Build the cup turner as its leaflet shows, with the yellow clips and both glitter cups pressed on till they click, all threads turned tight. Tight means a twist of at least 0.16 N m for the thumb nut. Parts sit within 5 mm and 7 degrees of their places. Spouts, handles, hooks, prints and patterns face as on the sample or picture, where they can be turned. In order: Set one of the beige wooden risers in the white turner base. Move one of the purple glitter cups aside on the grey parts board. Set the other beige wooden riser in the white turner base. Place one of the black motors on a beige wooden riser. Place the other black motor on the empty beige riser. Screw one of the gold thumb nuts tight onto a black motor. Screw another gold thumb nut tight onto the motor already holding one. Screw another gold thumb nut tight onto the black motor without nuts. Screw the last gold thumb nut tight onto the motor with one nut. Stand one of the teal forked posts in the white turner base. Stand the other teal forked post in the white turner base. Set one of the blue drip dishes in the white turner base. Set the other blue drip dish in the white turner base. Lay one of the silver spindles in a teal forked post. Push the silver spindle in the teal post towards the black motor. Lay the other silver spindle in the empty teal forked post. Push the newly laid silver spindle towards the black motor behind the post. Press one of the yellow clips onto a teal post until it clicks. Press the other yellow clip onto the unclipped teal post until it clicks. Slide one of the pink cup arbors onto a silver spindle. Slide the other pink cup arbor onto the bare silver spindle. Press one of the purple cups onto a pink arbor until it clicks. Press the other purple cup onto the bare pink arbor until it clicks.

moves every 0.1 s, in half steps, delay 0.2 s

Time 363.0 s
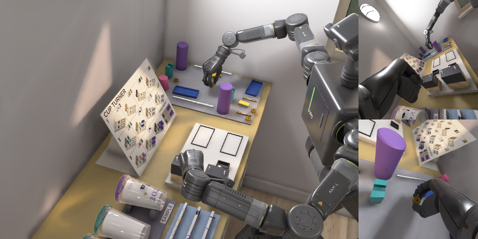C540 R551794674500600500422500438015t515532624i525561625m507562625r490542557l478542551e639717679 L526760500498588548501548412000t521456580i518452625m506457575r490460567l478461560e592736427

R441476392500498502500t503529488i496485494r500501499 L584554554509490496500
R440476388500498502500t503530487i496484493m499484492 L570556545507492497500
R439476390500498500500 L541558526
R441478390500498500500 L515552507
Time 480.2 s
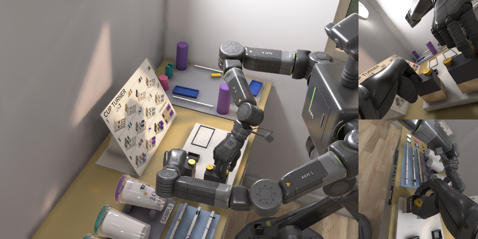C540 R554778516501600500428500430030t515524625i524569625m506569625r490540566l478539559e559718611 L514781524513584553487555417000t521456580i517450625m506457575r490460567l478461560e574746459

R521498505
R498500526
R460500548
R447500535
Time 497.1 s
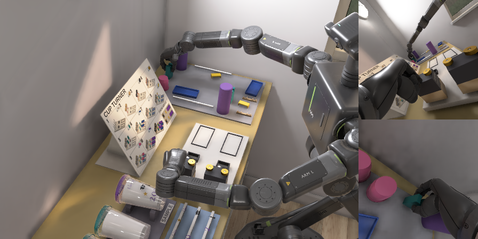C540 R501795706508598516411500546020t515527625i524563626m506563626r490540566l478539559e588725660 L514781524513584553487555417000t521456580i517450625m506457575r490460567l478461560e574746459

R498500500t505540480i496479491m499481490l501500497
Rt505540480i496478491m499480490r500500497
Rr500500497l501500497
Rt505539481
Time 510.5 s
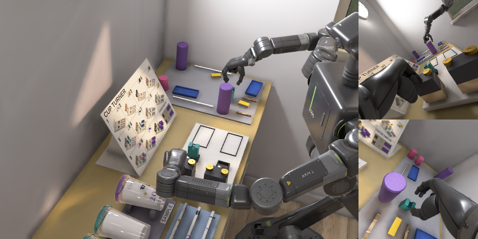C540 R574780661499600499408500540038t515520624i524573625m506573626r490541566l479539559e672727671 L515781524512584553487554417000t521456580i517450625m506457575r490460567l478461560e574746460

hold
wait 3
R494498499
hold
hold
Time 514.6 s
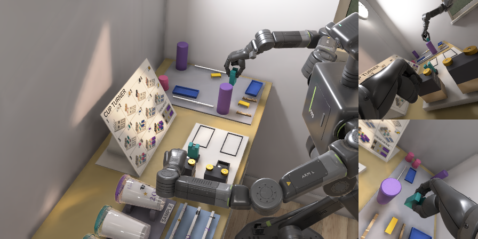C540 R573767661500600500408500540017t516530624i524563625m505563625r490542556l478541551e671727671 L515781524512584553487554417000t521456580i517449625m506457575r490460567l478461560e574746459

R462410471500480498500e431482525
R442452456500468498500
R429494445500460500500
R428526436500456500500
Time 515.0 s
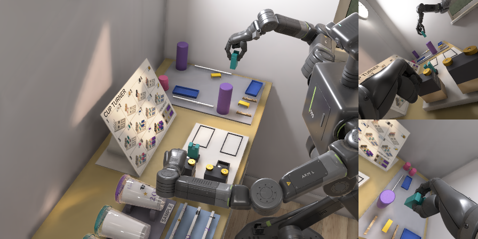C540 R571745658500600500406500534017t516530624i524563625m505563625r490543556l478541551e662725675 L515781524512584553487555417000t521456580i517449625m506457575r490460567l478461560e574746459

R433538427500456500500
R437540418500456500500
R442540406500456500500
R448538398500458500500
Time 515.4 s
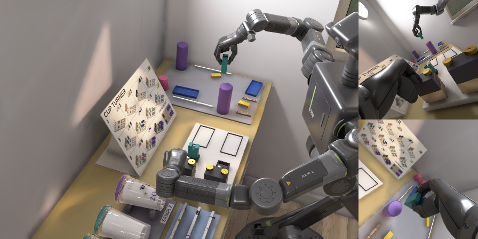C540 R558747647500600500400500507017t516530624i524563625m505563625r490543556l478541551e650720678 L515781524512584553487554417000t521456580i517449625m506457575r490460567l478461560e574746460

R453540391500458500500
R459540386500458500500
R467538384500458502500
R476536382500460502500
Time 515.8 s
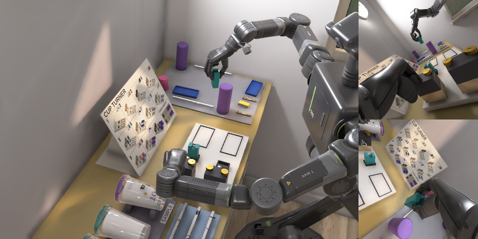C540 R548755628500600501402501479017t516530624i524563625m505563625r490543556l478541551e635716678 L515781524512584553487554417000t521456580i517449625m506457575r490460567l478461560e574746460

R485536379498460500500e408488479
R493534379498460500500e408488473
R499534381500462500500e411490469
R505536380500462500500e407494460
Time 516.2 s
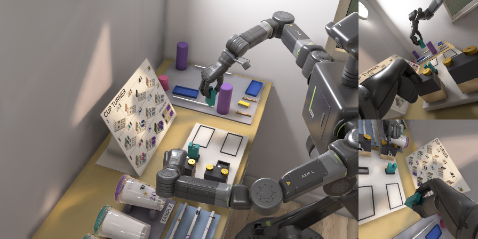C540 R544762606500600501412500453017t516530624i524563625m505563625r490543556l478541551e617714675 L515781524512584553487554417000t521456580i517449625m506457575r490460567l478461560e574746460

R511536381500460500500
R516536385498458500500
R525536385498458500500
R532538388498458500500
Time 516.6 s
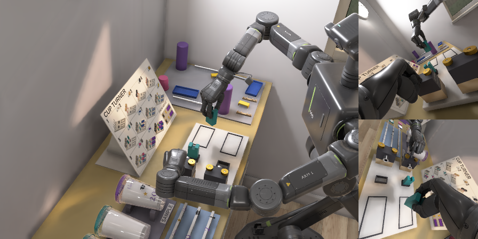C540 R544769583500600501426501432017t516530624i524563625m505563625r490543556l478541551e599712668 L514781524513584553487555417000t521456580i517449625m506457575r490460567l478461560e574746459

R537538392500458502500
R541540394500456502500
R537542410500462500500e439518435
R524544440498474500500e460518452
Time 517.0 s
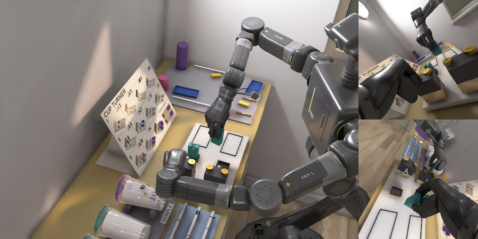C540 R550776561500600500448500414017t516530624i524563625m505563625r490543556l478541551e584715657 L514781524513584553487555417000t521456580i517449625m506457575r490460567l478461560e574746459

R511536470498488500500
R504522491 L503528505i500498500
hold
R500500502500500500500 Li500499500
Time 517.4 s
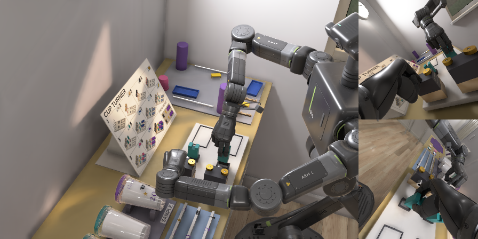C540 R556784548500600500466500406017t516530624i524563625m505563625r490543556l478541551e574719646 L514781524513584553487555417000t521456580i517448626m506457575r490460567l478461560e574746459

hold
hold
R500504502500498500500
R500508502498498500500
R499510504498496500500t504537482i496479491
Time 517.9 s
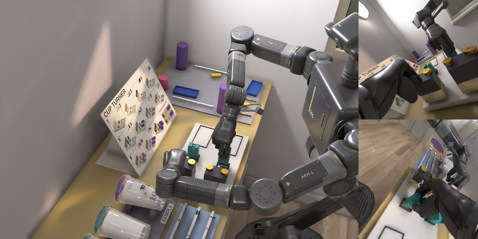C540 R556785548500600500466500406017t516530624i524563625m505563625r490543556l478541551e574719646 L514781524513584553487555417000t521456580i517449625m506457575r490460567l478461560e574746459

R499510504 Li499499500
R500510502
R500512500
R500512500
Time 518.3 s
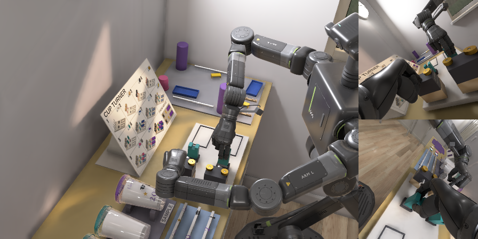C540 R556787548500600499468499405017t515530624i523563625m505562625r490543556l478541551e575720647 L514781524513584553487555417000t521456580i517449625m506457575r490460567l478461560e574746459

R500512502
R498512501
R498514501500500502500
R498516501
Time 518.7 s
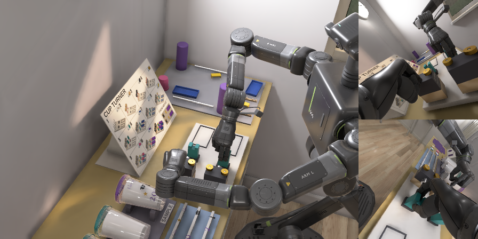C540 R557789548500600499468499405017t515530624i522563625m505562625r490543556l478541551e575722646 L514781524513584553487555417000t521456580i517449625m506457575r490460567l478461560e574746459

R500516502500500500500
R498518501
R498522501 Li500499500
R497524503
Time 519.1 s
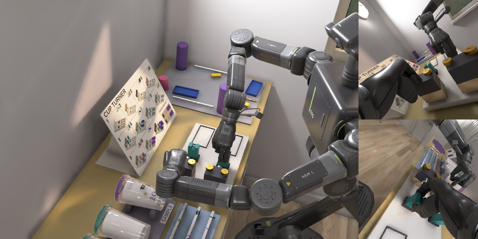C540 R557791548499600499468498405017t515530624i522563625m505562625r490543556l478541551e575723646 L515781524512584553487555417000t521456580i517449625m506457575r490460567l478461560e574746460

R497524503t503537482i498480492m500482491
R497524503
R498524501
R498528501t505538482
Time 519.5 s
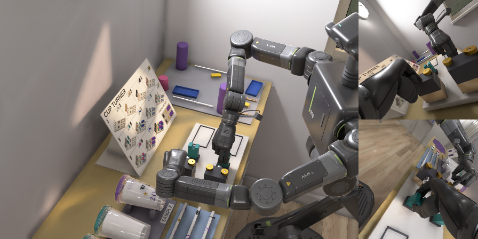C540 R557793548499600499468498405017t515530624i522563625m505562625r490543556l478541551e575724646 L515781524512584553487555417000t521456580i517449625m506457575r490460567l478461560e574746460

R497532503
R499534504
R498500501500500498500
hold
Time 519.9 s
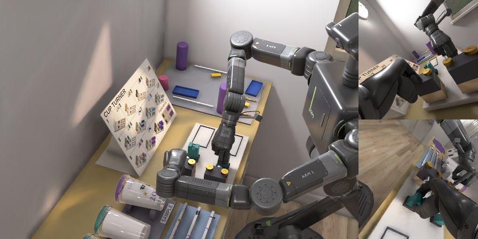C540 R556794547498600498468498405017t515529624i522562625m506561624r490543556l478541551e575725646 L515781524512584553487555417000t521456580i517450625m506457575r490460567l478461560e574746460

hold
hold
hold
hold
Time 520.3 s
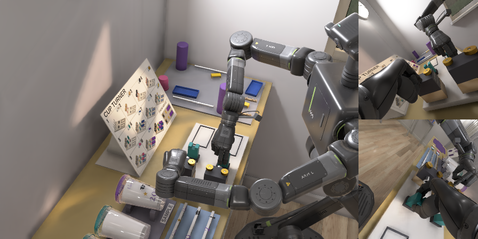C540 R556794548499600498468498405017t516529624i522562625m506561624r490543556l478541551e575725646 L514781524513584553487555417000t521456580i517449625m506457575r490460567l478461560e574746459

R500502502t502528489i499486495m500488495
Rt501509498i500496499m500496499
R499500504t500499500i500501500m500501500
Rt500499500i500501500
Rt500498500i499502500m500501500
Rt500498500i499502500m500501500
Rt500494500i500506500m500506500r500499502l500499501 Li499499500
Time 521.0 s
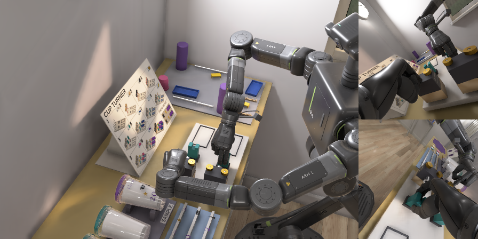C540 R556794548499600498468498405022t516527624i522565625m506564624r490543556l478541551e575725646 L514781524513584553487555417000t521456580i517449625m506457575r490460567l478461560e574746459

Rt500493500i501509500m500510500r500498504l500499503
R500500500t499495500i502507500m500510500r500496505l501498506
Ri501503500m500505501r500498506
Ri501500500m500500501
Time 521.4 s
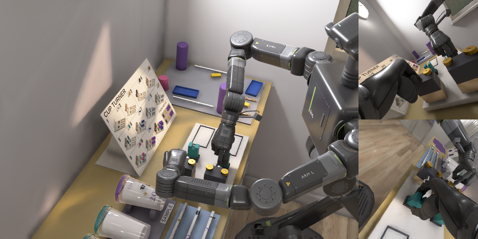C540 R556794548499600499468498405035t516521624i522572625m506571625r490542558l478540553e575725646 L514781524513584553487555417000t521456580i517449625m506457575r490460567l478461560e574746459

Rr500501503l500500502
Rr500500502l500500502
Rr500500502
Rr500500502l500500502
hold
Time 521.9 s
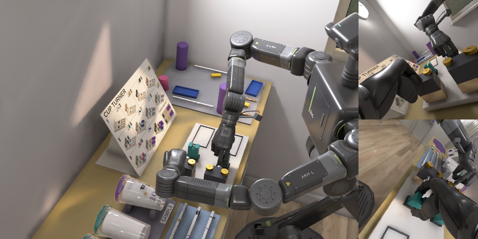C540 R557794548499600498468498405038t515520624i523573625m506573626r490540564l479539558e575725646 L514781524513584553487555417000t521456580i517449625m506457575r490460567l478461560e574746459

hold
hold
R500500502
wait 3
R498478500t500497500i500504500m500504500
R496452499t500491500i500509500m500510500
R494416501500502500500t500486500i500514500m500514500
R492400508502506500500
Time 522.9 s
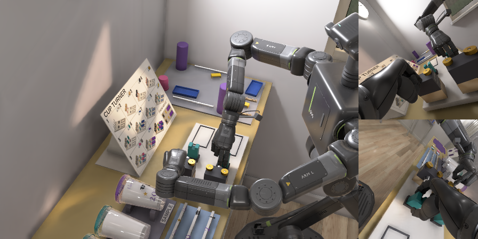C540 R557793548499600499468498405039t515520624i524574625m506574626r490541566l478539560e575725647 L514781524513584553487555417000t521456580i517449625m506457575r490460567l478461560e574746459

R484416527500518500500i500506500e519452523
R473454545500532498500t500498500e528470531
R466488558500542498500
R463502561500544498500
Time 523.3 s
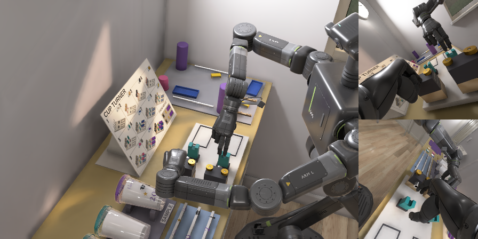C540 R555776550498600499464498407065t515507624i524587625m506587626r490541566l478539560e577716649 L514781524513584553487555417000t521456580i517449625m506457575r490460567l478461560e574746460

R463510561500542500500
R463512561500544500500
R465512562500544500500
R468510560500544500500
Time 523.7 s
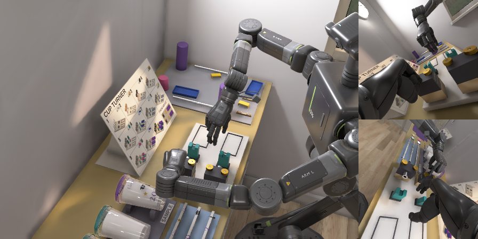C540 R549775561499600499440499420066t515506624i524587625m506587626r490541566l478539560e583715656 L514781524513584553487555417000t521456580i517449625m506457575r490460567l478461560e574746460

R470510561500542500500
R472512561500542500500
R476510560500542500500
R478512561502544499500e519498515
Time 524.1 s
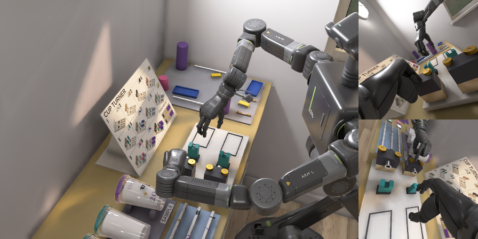C540 R543778573499600499419499441066t515506624i524587625m506587626r490541566l478539560e589718661 L514781524513584553487555417000t521456580i517449625m506457575r490460567l478461560e574746460

R482510561502544499500
R484510562502544500500
R488512561500542500500
R492512562500542500500
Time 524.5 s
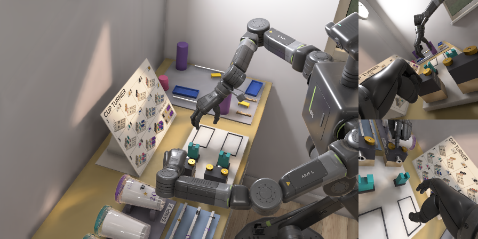C540 R539780584499600500406499466066t515506624i524587625m506587626r490541566l478539560e593718664 L514781524513584553487555417000t521456580i517450625m506457575r490460567l478461560e574746460

R492510562500542500500
R494510560500544500500
R492512560500544498500 Li499498500
R492512560500544498500
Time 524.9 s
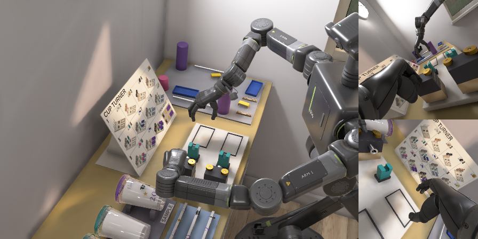C540 R537782596499600500400499494066t515506624i524587625m506587626r490541566l478539560e598719667 L514781524513584553487555417000t521456580i517450625m506457575r490460567l478461560e574746460

R490512561500542498500
R492510562500544500500
R490510559502542500500e505498503
R490510561502544500500e503494503
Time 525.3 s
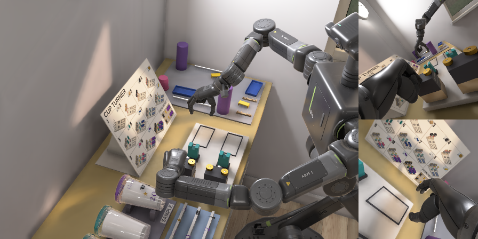C540 R536784608500600500403500523066t515506624i524587625m506587626r490541566l478539560e601721669 L514781524513584553487555417000t521456580i517450625m506457575r490460567l478461560e574746460

R488512561500544500500e502498500
R488510561500544500500
R488512559500542498500 Li499498500
R488510559500542498500
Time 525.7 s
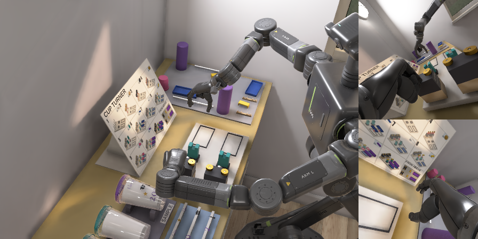C540 R534786620499600500413499550066t515506624i524587625m506587626r490541566l478539560e603720670 L514781524513584553487555417000t521456580i517450625m506457575r490460567l478461560e574746459

R489512557500542500500
R486512560500544500500 Li499497500
R486510560500544500500
R484510560500544500500
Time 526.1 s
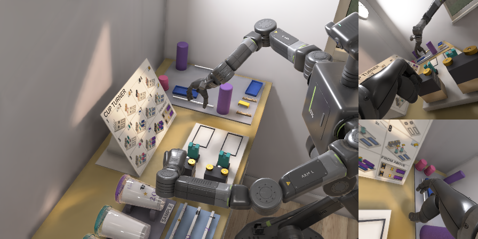C540 R533788631500600500431500572066t515506624i524587625m506587626r490541566l478539560e603721670 L514781524513584553487555417000t521456580i517450625m506457575r490460567l478461560e574746460

R486510560500544500500
R484512560500544498500
R484510560500542498500e485500493
R482510560500542500500e480500489
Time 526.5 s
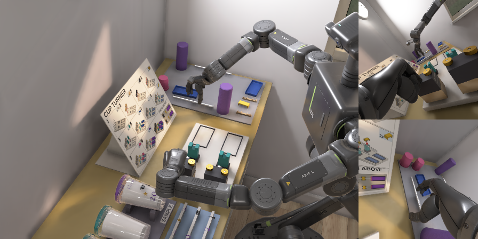C540 R530790643499600499454501589066t515506624i524587625m506587626r490541566l478539560e601722669 L514781524513584553487555417000t521456580i517449625m506457575r490460567l478461560e574746460

R482510560502542500500e482500490
R482510560502544500500
R482512560500544500500
R482510561500544500500
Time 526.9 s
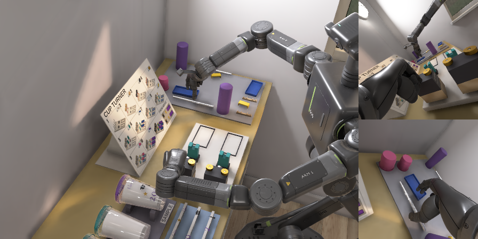C540 R527792655500600499481501598066t515506624i524587625m506587626r490541566l478539560e598723667 L514781524513584553487555417000t521456580i517449625m506457575r490460567l478461560e574746459

R482510560500542500500
R483508558500540500500
R487510548500534500500
R488508536502526500500
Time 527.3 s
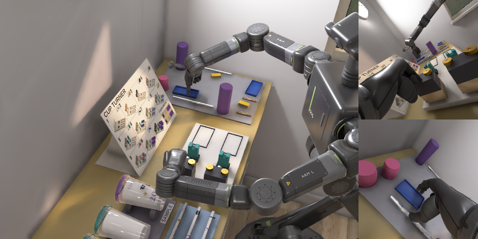C540 R524794666499600499510501599066t515506624i524587625m506587626r490541566l478539560e594724664 L514781524513584553487555417000t521456580i517449625m506457575r490460567l478461560e574746460

R492504519502514500500
hold
hold
R500500498500500500500
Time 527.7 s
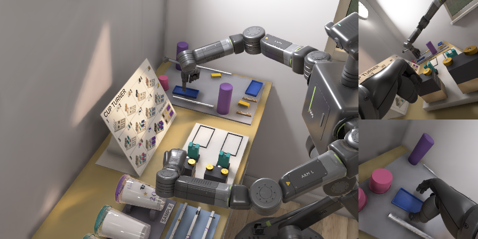C540 R522796674499600499528501596066t515506624i524587625m506587626r490541566l478539560e590726661 L514781524513584553487555417000t521456580i517449625m506457575r490460567l478461560e574746459

hold
R500508498500500498500
R500524498
R501538496
R499544496500500498500
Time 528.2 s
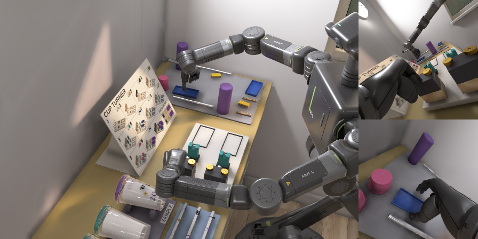C540 R522797674500600499529501596066t515506624i524587625m506587626r490541566l478539560e590726661 L514781524513584553487555417000t521456580i517449625m506457575r490460567l478461560e574746460

R499534498
hold
hold
hold
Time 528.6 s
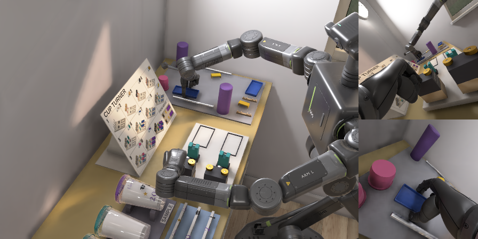C540 R522804673501600500529500596066t515506624i524587625m506587626r490541566l478539560e588730659 L514781524513584553487555417000t521456580i517449625m506457575r490460567l478461560e574746460

Rt500506500i500495500m500494500
R498500500i500490500m500490500
Rt500506500i500494500m500495500
Rt500505500i500495500m500495500
Rt501509500m500497499
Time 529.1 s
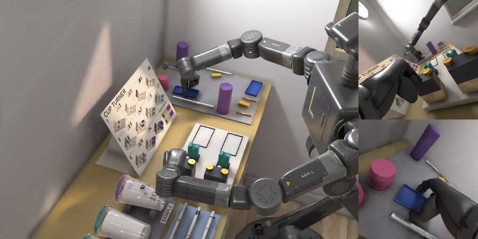C540 R522804674501600500529500596056t515510624i524581625m506581626r490541566l478539560e588730659 L514781524513584553487555417000t521456580i517449625m506457575r490460567l478461560e574746460

Rt502525497i499489499m500488497r500500498l501500498
Rt503540490i498481497m500481494r500500497
Rt503543488i498479496m500479494l501500497
Rt503543487i498477495m499477493r500500497
Rt503541488m499478494r500500497l501500497
Rt503537490i499480496m499480494
Rt502531493i499484498m500484496r500500497l500500498
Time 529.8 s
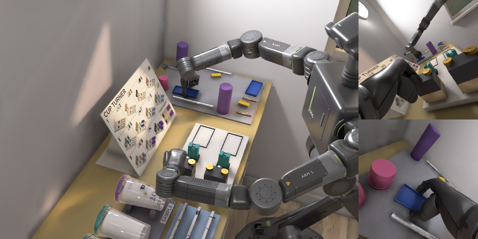C540 R522804674501600500529500596051t515513625i523580625m506580625r490540563l479539557e588730659 L514781524513584553487555417000t521456580i517449625m506457575r490460567l478461560e574746460

Rt502525495i499487498m500487497l500500498
R499496498t501518497i499491499m500490498r499500497l500500498
R499478498t501515498i500492499m500492498l500501498e501484504
R499454496500498500500t501515498r499501498
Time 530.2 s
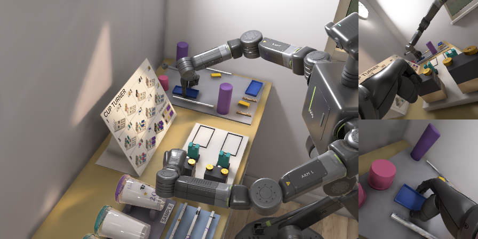C540 R522804674501600500529500596052t515513625i523580625m506580625r491540559l479539554e588730659 L514781524513584553487555417000t521456580i517449625m506457575r490460567l478461560e574746460

R502426482500490500500t501520497i499490499m500490498l500501499
R508414465500482500500t502528495i499487498m500486497l500501499
R511430443500470500500t502534492i498484497m500484496r500502499
R514462429500464500500t502535492i499483497m499483496l500501499
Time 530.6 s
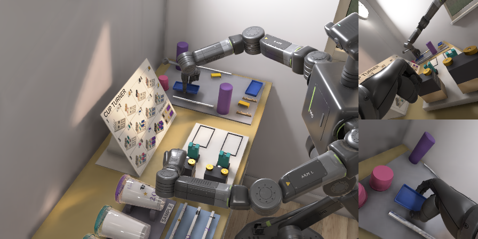C540 R522795671500600500525500597053t515512624i524580625m506580625r490541557l478541552e590726661 L514781524513584553487555417000t521456580i517449625m506457575r490460567l478461560e574746459

R515490419500458498500
R515502419500458498500t503534493e514494509
R515506419500458498500t503532493i499485498m500484496e509494506
R514506421500458500500t503529494i499486498m500486497e505496503
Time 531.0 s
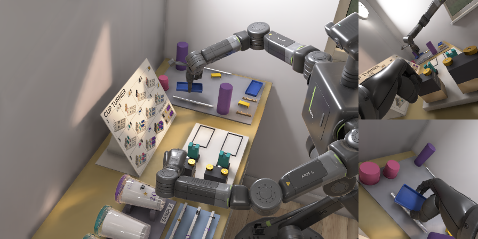C540 R525788658501600500501500600052t514512624i524579625m506579625r490543556l478542551e594723665 L514781524513584553487555417000t521456580i517449625m506457575r490460567l478461560e574746459

R514506421500458500500t502526495i499488498m500487497e503498503
R516508422498458500500t502524496i499489499m500488498
R516506422498458500500t502523497m500489498
R516506420498458500500t502522497i499490499
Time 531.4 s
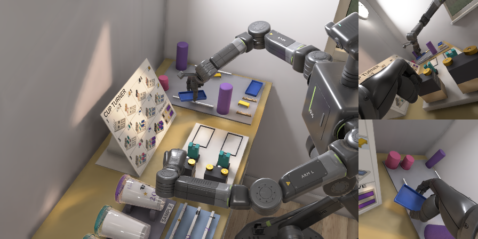C540 R529789644500600501474499596052t515512624i524579625m506580625r490543556l478542551e595722665 L514781524513584553487555417000t521456580i517449625m506457575r490460567l478461560e574746460

R514506421500458500500t502521497
R514506421500458498500
R515506419500458498500t502525495i499487498m499487497
R514506421500458500500t502528495i499486498m499486497e484502488
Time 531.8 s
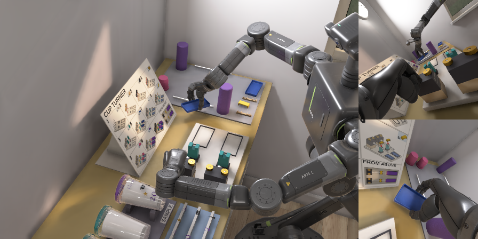C540 R532790629500600501448500585053t515512624i524580625m507580626r490543556l478542551e595723665 L514781524513584553487555417000t521456580i517449625m506457575r490460567l478461560e574746459

R516506422498458500500t502529494m499485496e484500488
R516506422498458500500t502530494i498485498e481500485
R516506422498458500500
R514506421500458500500
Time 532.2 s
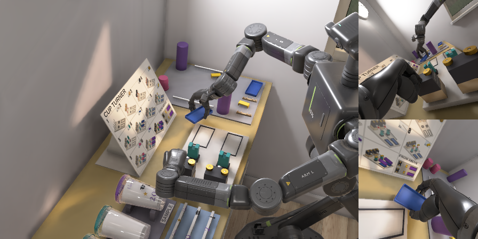C540 R535791613500600501426500568052t515512624i524580625m506580626r490543556l478542551e592723663 L514781524513584553487555417000t521456580i517449625m506457575r490460567l478461560e574746460

R514504421500458500500
R513508425500460498500t502528495i499486498m500486497
R511520443500470498500
R507530463500480500500
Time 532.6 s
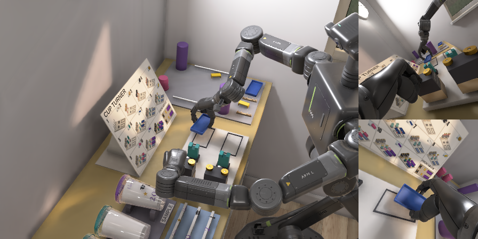C540 R538793599500600501411500545052t515512624i523580625m506579626r490543556l478542551e588725659 L514781524513584553487555417000t521456580i517449625m506457575r490460567l478461560e574746459

R502524484
Rt501527495i499487498m500487497
R498502501498500500500
hold
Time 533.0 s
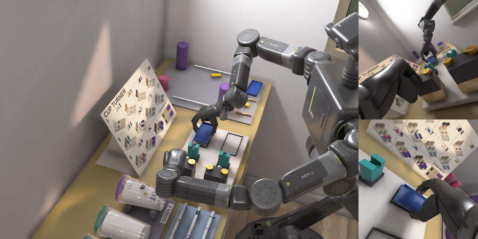C540 R540797592500600501406500534052t515512624i523579625m506579626r490543556l478542551e585728656 L514781524513584553487555417000t521456580i517449625m506457575r490460567l478461560e574746459

hold
R498498500
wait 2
R498498500 Li500498500
hold
